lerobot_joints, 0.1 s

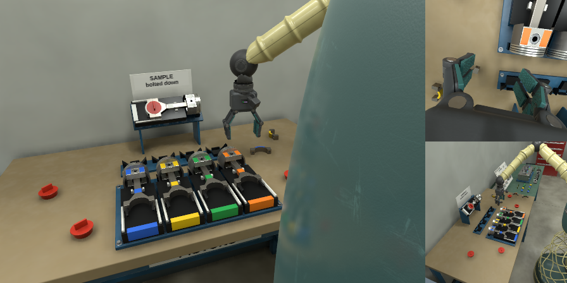R joints 128 42 30 104 -66 -55 -115, 735 -325 109, 0 1 -100, 44 90 1, 88. Torso joints 679. Base. Camera 62 226 473, 77 -49 -41, -55 -83 -4
{"j1.pos": 128.3, "j2.pos": 42.4, "j3.pos": 30.4, "j4.pos": 104.1, "j5.pos": -66.1, "j6.pos": -55.3, "j7.pos": -114.6, "grip.pos": 79, "t1.pos": 679.3, "forward.pos": 0.0, "left.pos": 0.0, "turn_left.pos": 0.0}

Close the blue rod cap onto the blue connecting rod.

{"j1.pos": 127.1, "j2.pos": 45.1, "j3.pos": 28.4, "j4.pos": 100.8, "j5.pos": -67.0, "j6.pos": -55.0, "j7.pos": -116.5, "grip.pos": 79, "t1.pos": 679.9, "forward.pos": 0.1, "left.pos": 0.0, "turn_left.pos": 0.0}
